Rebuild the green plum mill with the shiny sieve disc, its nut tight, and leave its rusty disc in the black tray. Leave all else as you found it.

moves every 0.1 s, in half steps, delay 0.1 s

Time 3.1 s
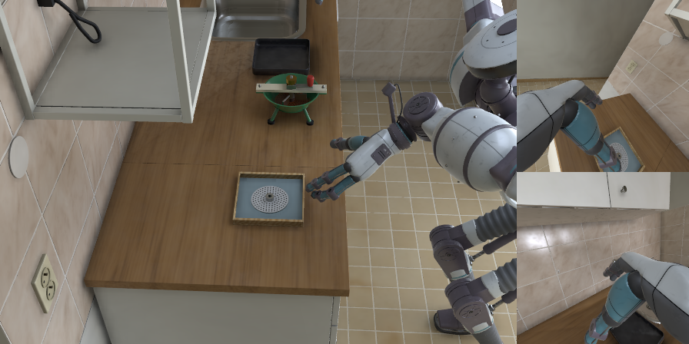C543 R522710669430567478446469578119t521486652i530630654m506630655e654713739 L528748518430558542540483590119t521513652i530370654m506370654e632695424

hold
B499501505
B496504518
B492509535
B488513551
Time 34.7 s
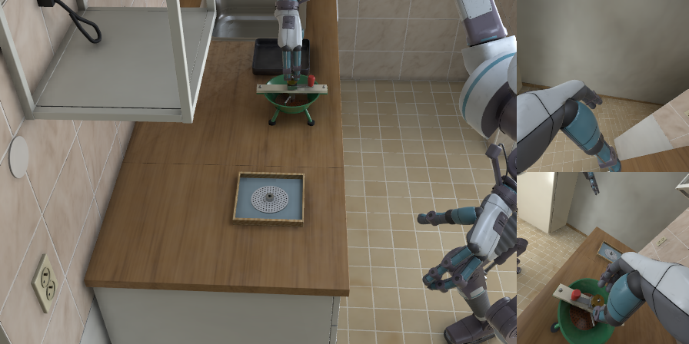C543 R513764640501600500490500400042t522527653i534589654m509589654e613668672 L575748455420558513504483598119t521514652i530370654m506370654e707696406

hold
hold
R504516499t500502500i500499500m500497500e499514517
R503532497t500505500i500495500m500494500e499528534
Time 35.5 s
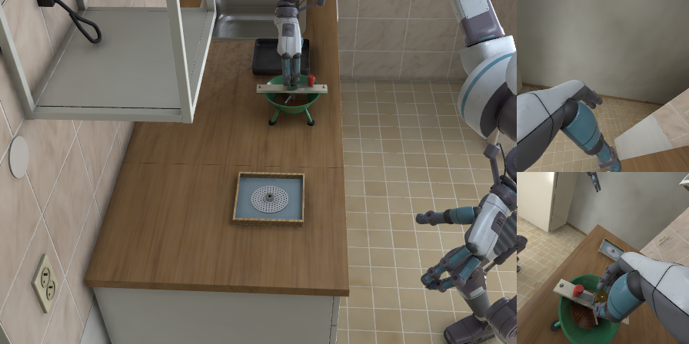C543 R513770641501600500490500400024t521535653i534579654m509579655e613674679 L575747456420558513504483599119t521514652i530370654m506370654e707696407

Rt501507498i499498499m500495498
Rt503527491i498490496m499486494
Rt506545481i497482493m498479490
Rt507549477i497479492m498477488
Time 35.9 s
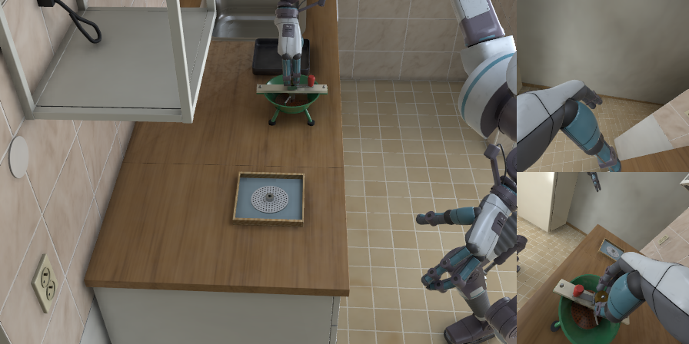C543 R513770641501600500490500400020t521536653i534577654m508577654e613674679 L575748456420558513504483599119t521514652i530370654m506370654e707696407

R499500498498474501500i497478492m499476489
R499498498500430500500t506547478
R499500498500398500500
R501500497500386500500t505544480i496481492m498478489
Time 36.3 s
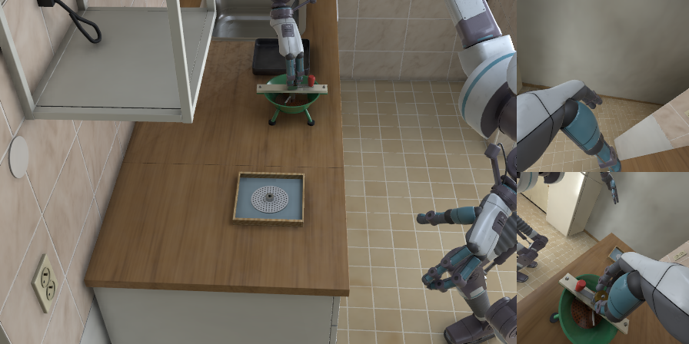C543 R512770641500600500531500405019t522537653i535576654m509577654e604681682 L575747456420558513504483599119t521514652i530370654m506370654e707695407

R501500497500382500500t504539484i496484494m498481491e411536475
R501500497502382499500t504535486i496485495m499483492
R501500496502384499500t503533488i497486495m501484493
R501500497502384499500t503532488i497487495m501485493
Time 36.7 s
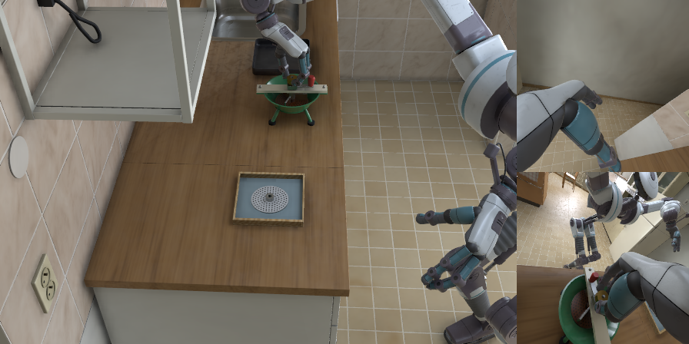C543 R512770641499600499591500459020t522537653i534577654m508577654e588687677 L575748456420558513504483599119t521514652i530370654m506370654e707695407

R501500497502382499500t502531489
R502500499502382499500i498487496m499486494
R502500499502384499500t502533487i498485495m499484493e497490486
R500500500502384499500t502536486i498484495m499483493e519466481
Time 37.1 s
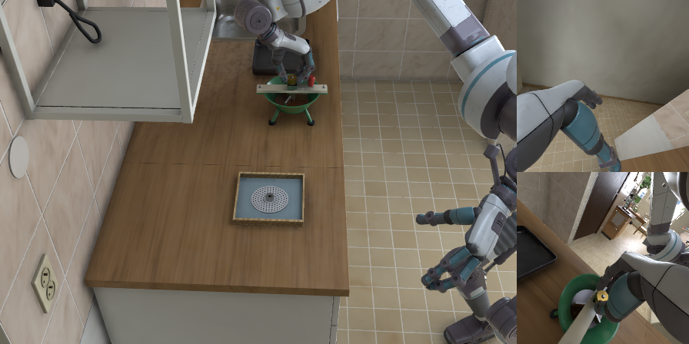C543 R512770640501600499587500549020t522537653i534577654m508577654e584687673 L575748456420558513504483599119t521514652i530370654m506370654e707695407

R502500499503382501500t502537485i497484494m500483492e533468497
R502500499501382502500i497483494m500482492e544486525
R500500500501384502500i497484494e561480530
R501500502501384502500e570492546
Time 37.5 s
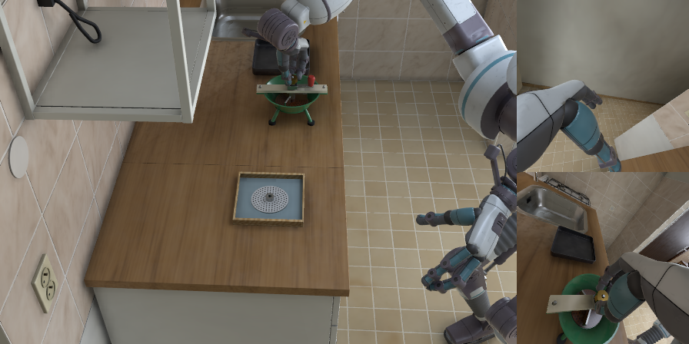C543 R513770640501600499532501595020t521537653i535576654m509577654e593682676 L575748456420558513504483598119t521514652i530370654m506370654e707696406

R502500499501386502500t503536486m499482492
R500500500499390503500e581534584
R500500500499394503500t503534487i496485495m499483492e594506559
R501500497499398503500e603484537
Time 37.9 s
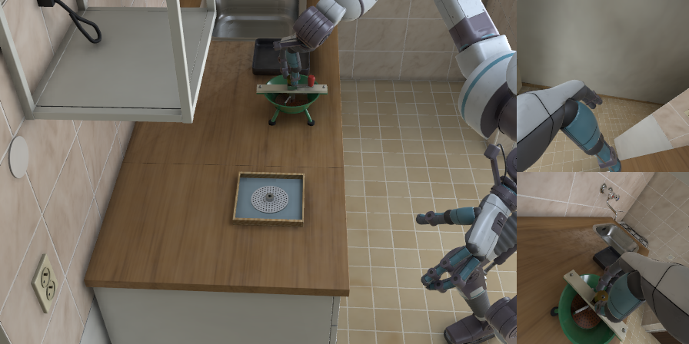C543 R513770641501600500455501589020t521536653i534576654m509577654e609685689 L575747456420558513504483598119t521514652i530370654m506370654e707696406

R501500497499402503500e598514551
R502500499498402501500
R500502500496402501500
R500500500496408501500
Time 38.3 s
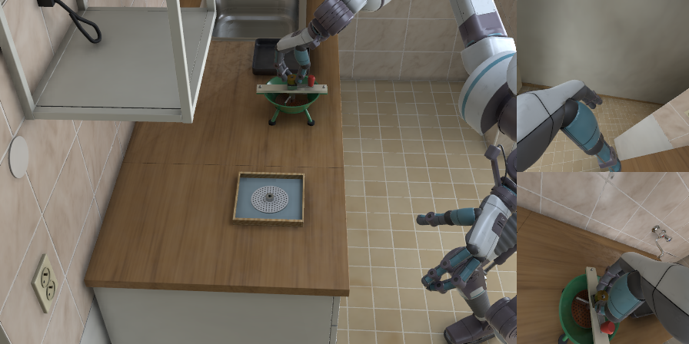C543 R513770641502600500408501539020t521537653i534577654m509578654e627694701 L575748456420558514504483598119t521514652i530370654m506370654e707696406

R501500497497416503500
R499500498499420503500
R499500498499438503500
R499500498498470501500
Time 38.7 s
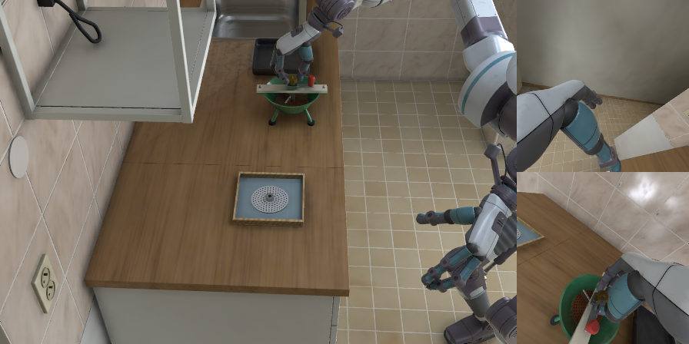C543 R513770641500600500402500482020t521537653i534577654m509578655e633709711 L575747456420558513504483598119t521514652i530370654m506370654e707696406

hold
Rt503530489i498486495m499484493
R499500498500500500500t503531489
R499500498t503533488m499483493
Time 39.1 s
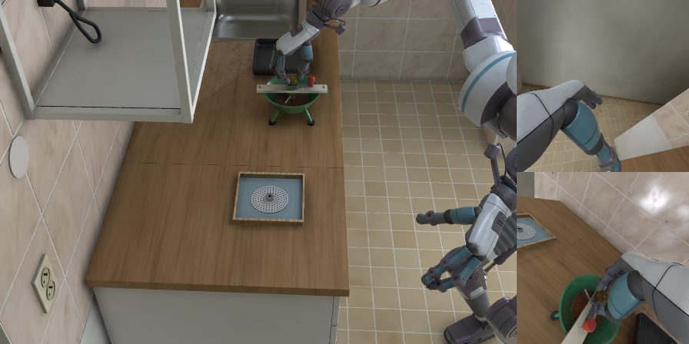C543 R513770641500600500402500481020t521537653i534577654m509578655e633710712 L575748456420558513504483599119t521514652i530370654m506370654e707695407

Ri497486495m499483492
R499498498
R499496498
R499492498
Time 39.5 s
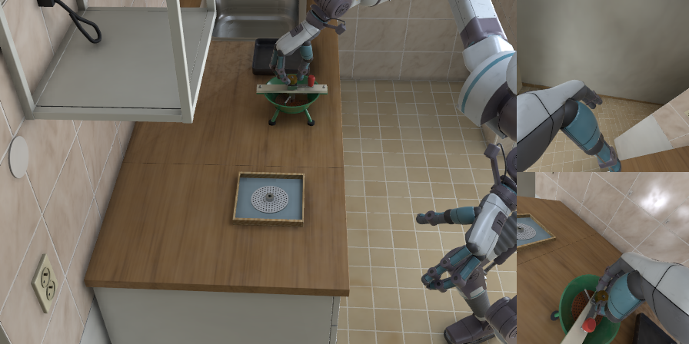C543 R513770641500600500402500481020t520537653i534577654m509578654e633710712 L575748456420558513504483599119t521514652i530370654m506370654e707695407

R499490498
hold
hold
hold
R499488498
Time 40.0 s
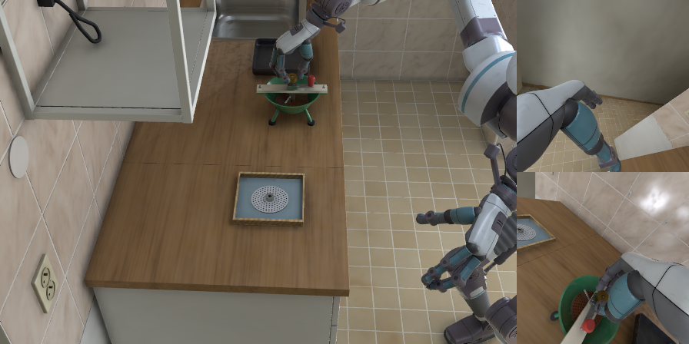C543 R513769641500600500402500481020t520537653i534577654m509578654e633710712 L575748456420558513504483599119t521514652i530370654m506370654e707695407

R499478498
R499464498t505533488
R501456496500504500500
R505458484500522500500
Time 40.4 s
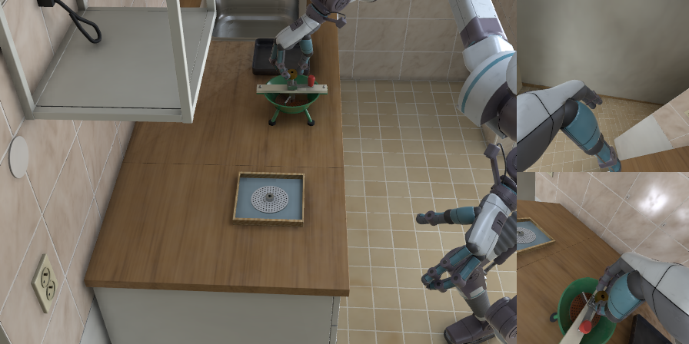C543 R513761640500600499401500484020t521537653i534578654m509577654e633709711 L575748456420558513504483599119t521514652i530370654m506370654e707695407

R511468469499542498500t504527491i497487496m499487495
R517476456502552499500e491412448
R519482449502552499500t504531488i497484494m499486494e486406439
R519488445500554500500t504534487i497481493m499484493e480404429
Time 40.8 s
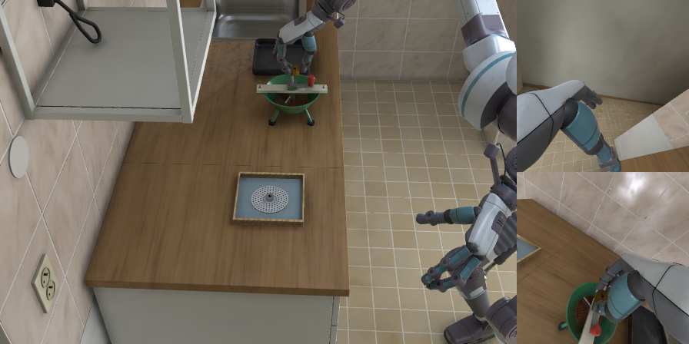C543 R516757632501600500401501515020t522537653i534579655m509577654e632693702 L575748456420558513504483599119t521514652i530370654m506370654e706695407

R519492443500556500500t504535486e468412424
R521498438500558500500t504537485i496480493m499482492e449436431
R522500433500560500500e430454437
R522508433499562498500e412474441
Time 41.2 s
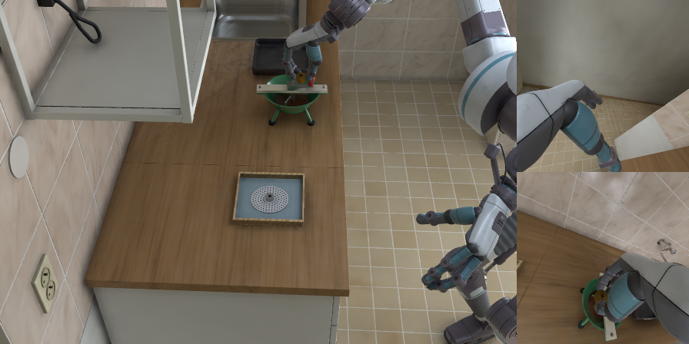C543 R520756619500600500416500554020t521537653i534578654m509576654e622678688 L575748455420558513504483599119t521514652i530370654m506370654e707695407

R522514435499564498500e400488441
R521524438499566498500t504536486i496481493m499483493e399488433
R521532442499566498500e403488425
R518544447499566498500t504535486m500484493e411486418
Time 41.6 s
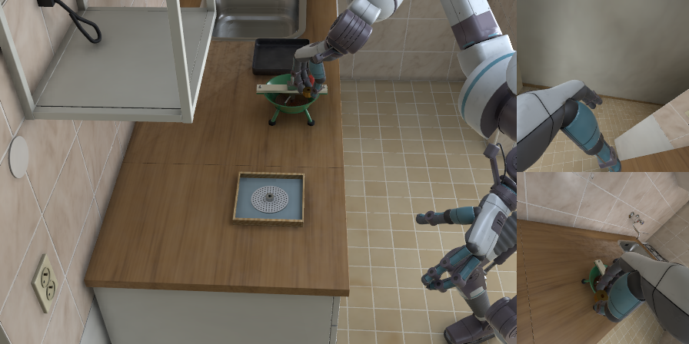C543 R524760606500600500450500586020t521537653i533579654m508576654e602675674 L575747456420558513504483599119t521514652i530370654m506370654e706695407

R516554454499566498500e410500423
R512570462499574498500t504534487i497482493m500485493e413504420
R509584471499582496500e415512419
R506588481499584496500e413536443
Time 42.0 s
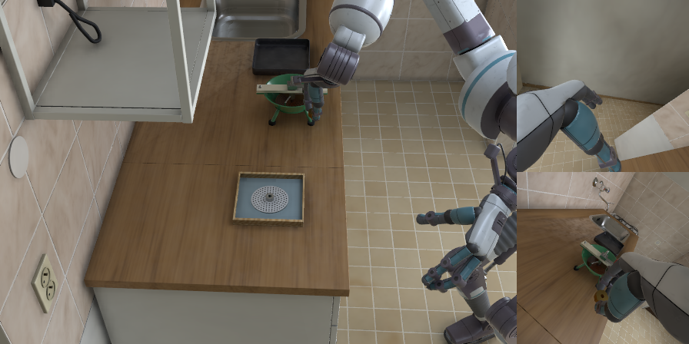C543 R528774598500600500500500600020t522537653i533579654m509576654e584675657 L575748456420558513504483599119t521514652i530370654m506370654e707695407

R504584488499582498500e421550468
R501574496499576498500e430564494
R500560500499566498500e450554502
R501548502497540499500
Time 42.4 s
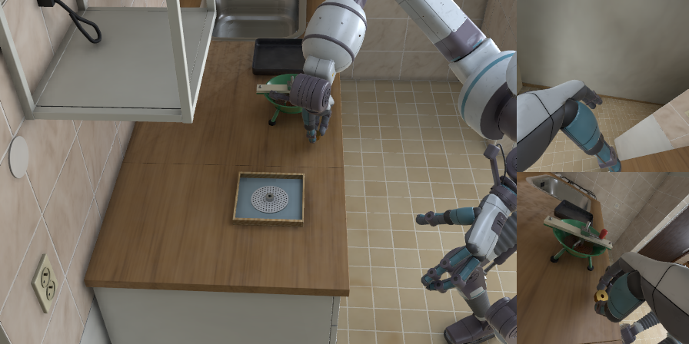C543 R528790596500600501551499586020t522537653i533579654m509576654e570686653 L575748456420558513504483599119t521514652i530370654m506370654e707695407

R500538500
R502526499
R502518499t503535486i497481493
R500510500
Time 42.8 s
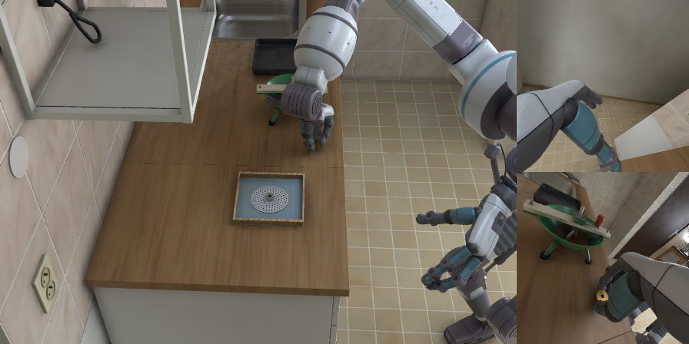C543 R528797596500600500557500582020t522537653i533579654m509576654e567689653 L575748455420558513504483599119t521514652i530370654m506370654e707696407

hold
hold
R500498500500502500500
hold
R500500500500500500500
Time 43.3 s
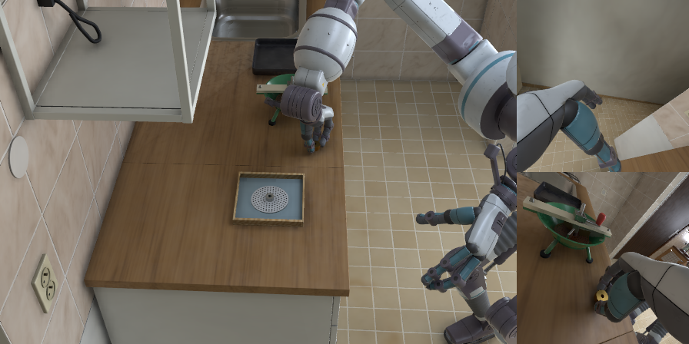C543 R528797596500600500557500582020t522537653i533579654m509576654e567689653 L575748456420558513504483599119t521514652i530370654m506370654e707696407

Rt502527491i498485495m499488495
Rt500509498i499495499m500496499
R500498500t500499500i500501500m501500500
Rm501501500
R500498500i500501500
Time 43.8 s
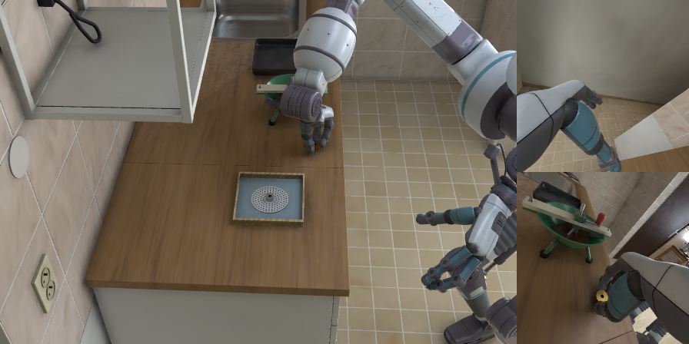C543 R528797596500600500557500582024t521535653i534580655m509577655e567689653 L575748456420558513504483599119t521514652i530370654m506370654e707696407

R500498500t500500499m500501500
R500496500t500498500i499502500m499503500
R500488500t500494500i499507500m499509500
R500480500t500491500i500511499m500512499
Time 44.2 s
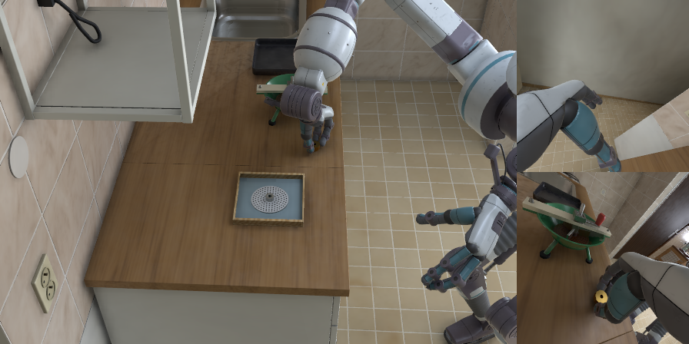C543 R528796596500600500557500582031t521532653i533584655m508582655e567689653 L575748456420558513504483599119t521514652i530370654m506370654e707696407

R500468500t500490500i500512500m500512500
R501462502t500491500i500510500m501510500
R501472502i500505500
Ri500501500
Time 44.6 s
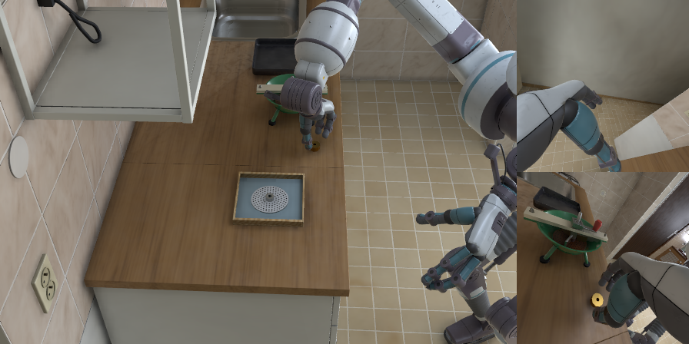C543 R528789596500600499557500582054t521521653i533596654m509595655e570686654 L575748456420558513504483599119t521514652i530370654m506370654e707696407

hold
hold
hold
hold
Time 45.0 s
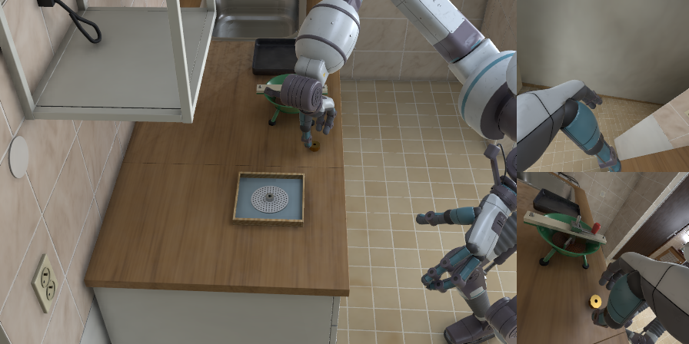C543 R528789596500600500557500582056t521520653i533596654m509596655e570686654 L575748456420558513504483599119t521514652i530370654m506370654e707696407

R500500500
R498502501
hold
hold
hold
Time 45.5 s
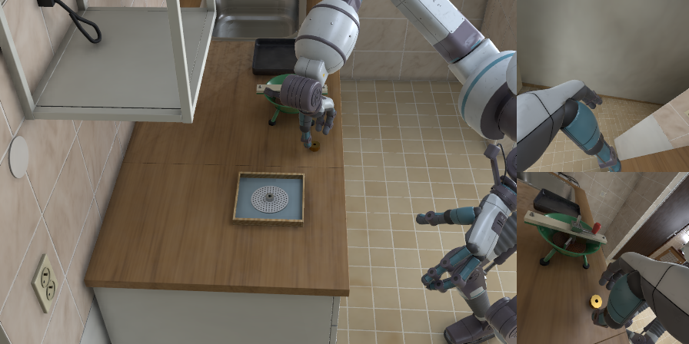C543 R528789596500600500557500582056t521520653i533596654m509596655e570686654 L575748456420558513504483599119t521514652i530370654m506370654e707696407

hold
Rt500496501i499505501m499494498
Rt500486502i496516502m498475485
Rt500476501i494523501m498466466
Rt500473498i493526497m500468450
Rt500481497i492517496m501485458
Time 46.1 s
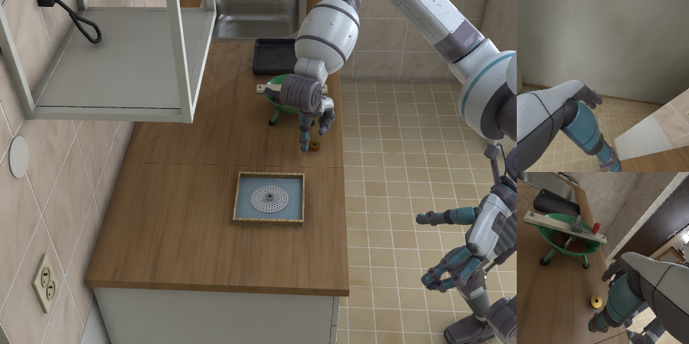C543 R528789596500600500557500582075t521495654i527622655m507559617e570686654 L575748456420558513504483599119t521514652i530370654m506370654e707696407

Rm501495481
Ri497502499m501499492
Rm500500496
Rm500500496
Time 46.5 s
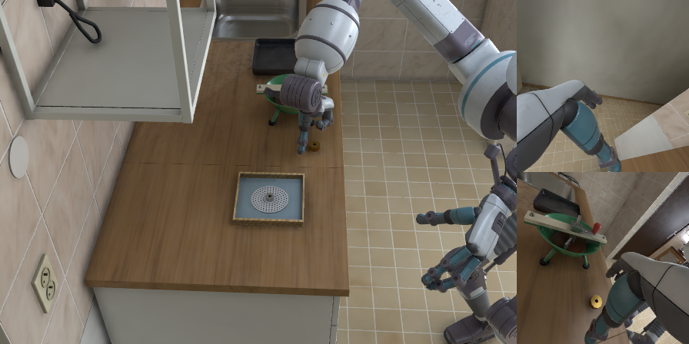C543 R528789596500600500557500582086t521486652i521630653m509554594e570686654 L575748456420558513504483599119t521514652i530370654m506370654e707696407

hold
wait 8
R500496500t500504501i500496501
R501472502503492503500t500509502i500490502
R500444506505482509500t500511501i500487501
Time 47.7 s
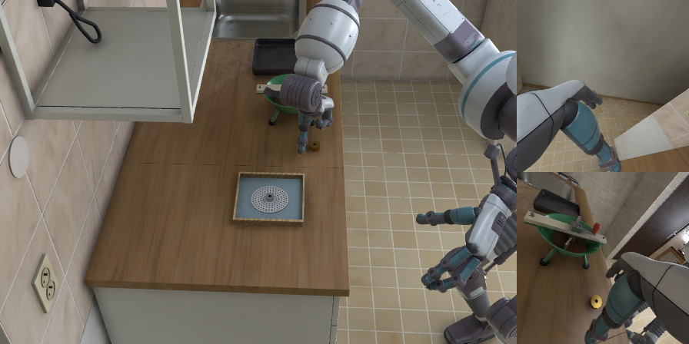C543 R528787596500600500555500583079t521490653i521624654m508554593e571685654 L575748456420558513504483599119t521514652i530370654m506370654e707696407

R496416520507474515500t500511501i500488501
R492404539508472516500t500510500i500490500
R483410563508470516500t500510500i500490500
R476426584508470516500t500510500i500490496
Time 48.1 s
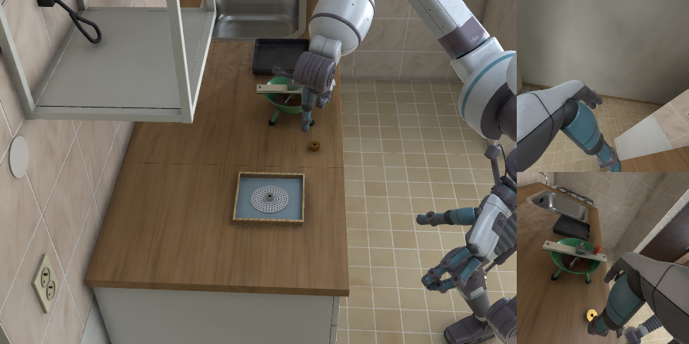C543 R526769604489599504538501593057t521504654i522609655m508554593e582680662 L575748455420558513504483598119t521514652i530370654m506370654e707696406

R469448601506470517500t500509497i501490490
R467466608506470517500t501510491i502491486
R468484610504470518500t502510486i501496492e570540594
R470496605504472518500t502509484i501496492e573538585
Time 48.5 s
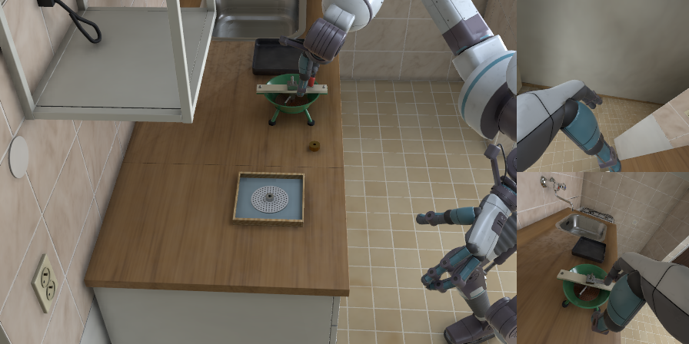C543 R518761629475597502514502599035t523520642i523596641m508554593e596687683 L575747456420558513504483598119t521514652i530370654m506370654e707696406

R476510586504474518500t501511496i502491494m500500499e571524565
R483524567503476516500t500502496i501498495m500500501e562522551
R491530541503480514500t500499496m500500501
R496528518502484512500t501497496
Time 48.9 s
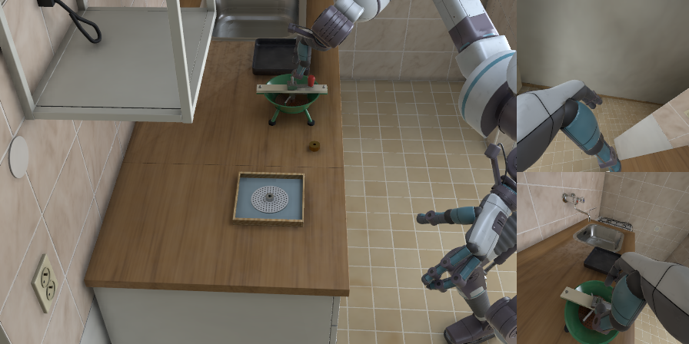C543 R515765640466594498498501600029t524524635i525592635m508554593e609694695 L575748456420558513504483598119t521514652i530370654m506370654e707696406

R498518505501490508500t500499498i500501500
R500508500
hold
hold
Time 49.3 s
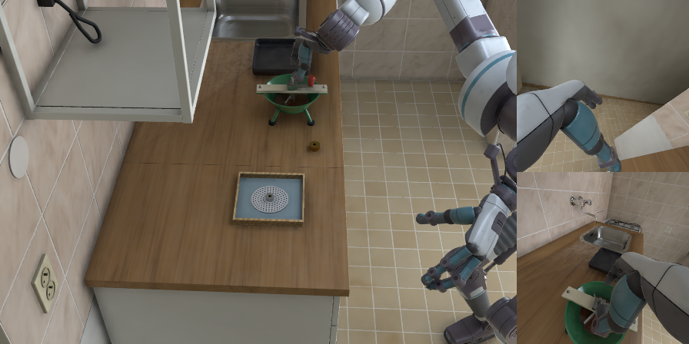C543 R514766641463593497495501600029t524524634i525593635m508554593e611696698 L575748456420558513504483599119t521514652i530370654m506370654e707695407

R496512501501502497500t500501499i500498500
R495526504t500504499i500495500
R497546503501502497500
R498554501t500504500i501495500
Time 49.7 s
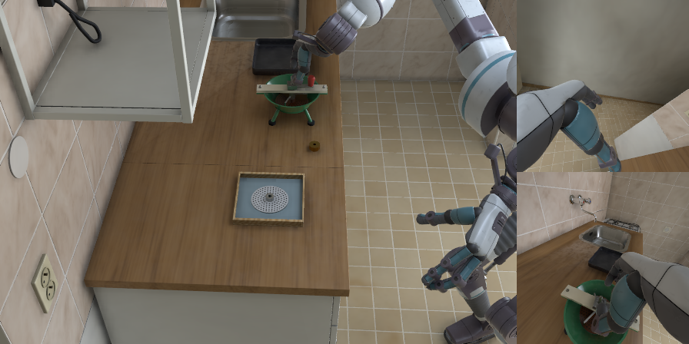C543 R514773641465594499496500600024t524527633i525588635m508554593e608697697 L575748456420558513504483599119t521514652i530370654m506370654e707695407

R500548500t500504500i501495500
R500532500i500495500
R502520499t500503500i500495500
R502512499t500503500i500495500
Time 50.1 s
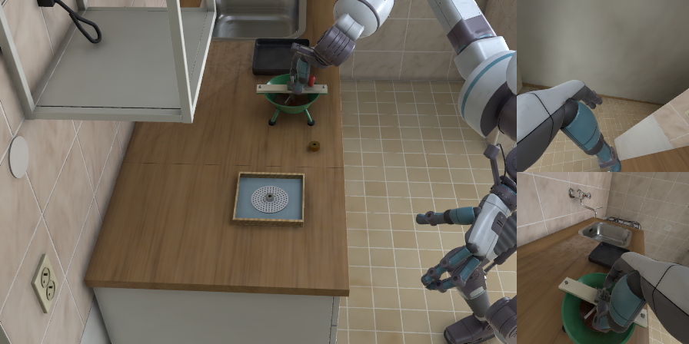C543 R514779641465594499496500600017t524531633i526583635m508554593e605700697 L575748456420558513504483599119t521514652i530370654m506370654e707695407

R500506500t500503500i501495500
Rt500503500i501495500
Rt500499500i500499500
Rt501504498i501495498m500500498
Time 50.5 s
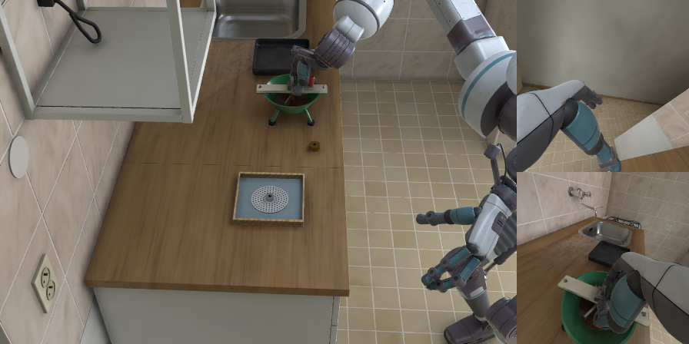C543 R514780641465594499496500600013t524533633i526579636m508554593e605700698 L575748456420558513504483599119t521514652i530370654m506370654e707695407

Rt501510496i501490495m500499496
Rt501514494i502487493
Rt501513495m500500496
R500498500t501515495i503485493m500500496
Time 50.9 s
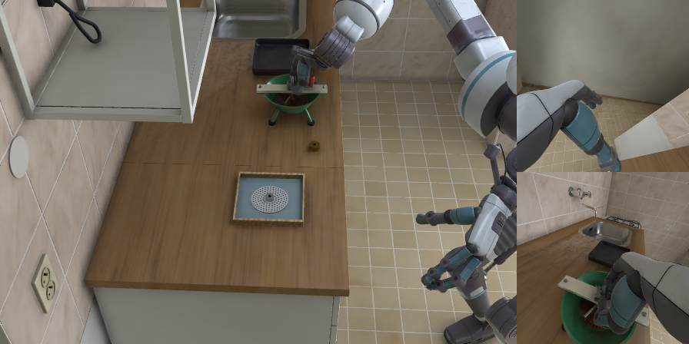C543 R514780641465594499496500600011t525535633i526578635m508554588e605700698 L575748456420558513504483599119t521514652i530370654m506370654e707695407

R500494500m500500496
R500484500m500500496
R500470500
R500446500m500500496
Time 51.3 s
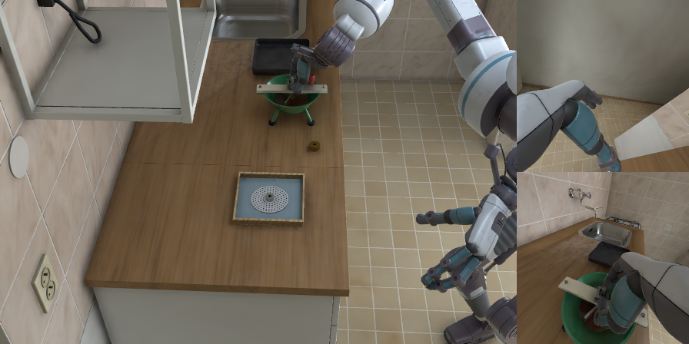C543 R514776641465594499496500600010t524535633i527578635m508554584e606699697 L575748456420558513504483599119t521514652i530370654m506370654e707695407

R494430500
R461436498500502500500m500501497
R423454497
R405478494499504498500m500501498
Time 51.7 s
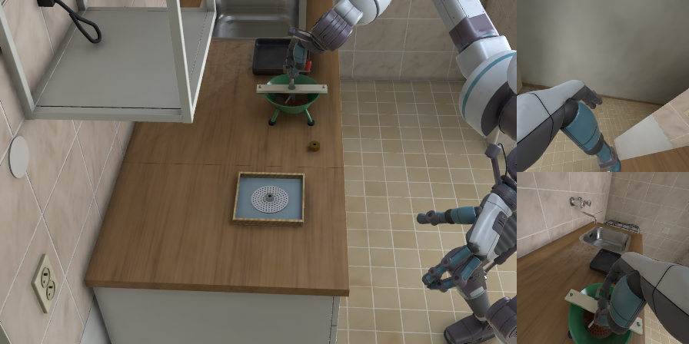C543 R506764641465594499497500600011t524535633i527578635m508555580e605693693 L576747456420558513504483599119t521514652i530370654m506370654e707695407

R406490496
R412494496501504502500
R415494497
R416496497501502502500
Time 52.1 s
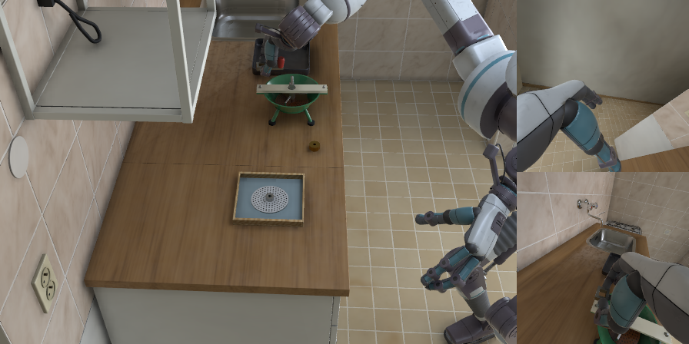C543 R487762640466594500500500600011t524535633i527578635m508555579e593690683 L575748456420558513504483599119t521514652i530370654m506370654e707695407

R412500496499502503500
R399508496499504503500
R393522496501504502500
R410560497501504502500
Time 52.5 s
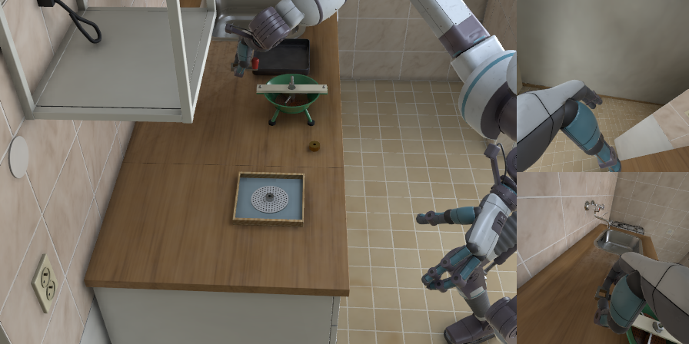C543 R467764640466594501502500600011t524535633i527578635m508555579e580689671 L575747456420558513504483599119t521514652i530370654m506370654e707695407

R437598496501504502500
R466620499501506502500
R483622499e455544486
R494608500499504503500e465542495
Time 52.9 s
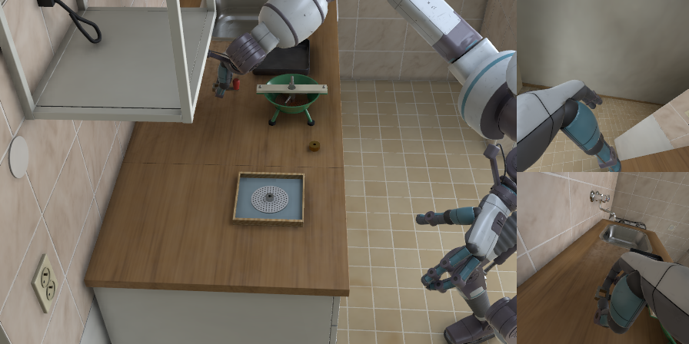C543 R458789639466594502506500600011t524535633i527578635m508555579e568697664 L575748456420558513504483599119t521514652i530370654m506370654e707695407

R498588501499504503500e473534494
R500562500
R503544501
R502526499
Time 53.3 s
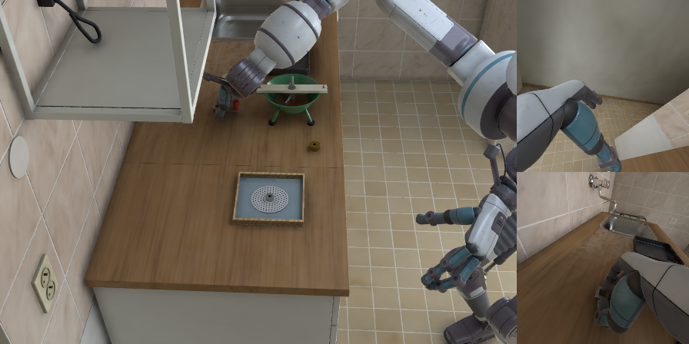C543 R457801639465594503508500600011t524535633i527578635m508555579e564702663 L575748456420558513504483599119t521514652i530370654m506370654e707696407

R503518501
R500510500
R500504500
hold
